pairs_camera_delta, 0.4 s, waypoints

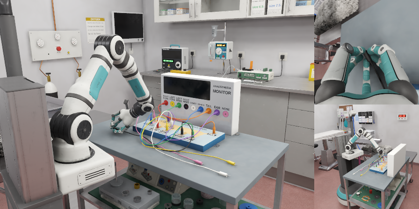R -236 124 1525, -74 51 44, 57 82 -1, 22, tips 0 -19 145, 16 -5 145, 12 15 146, -12 15 145, -17 -5 145. Base. Camera 537, -2 -97 -26

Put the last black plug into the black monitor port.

position x=+1 y=-2 z=-1 rotation rx=+2.0 ry=-1.2 rz=+4.4 grip=-22 thumb thumb_x=+0 thumb_y=+14 thumb_z=-8 index index_x=-19 index_y=+6 index_z=-13 middle middle_x=-13 middle_y=-17 middle_z=-13 ring ring_x=+13 ring_y=-17 ring_z=-13 little little_x=+19 little_y=+6 little_z=-12 | base forward=+0 left=+0 turn_left=+0.0
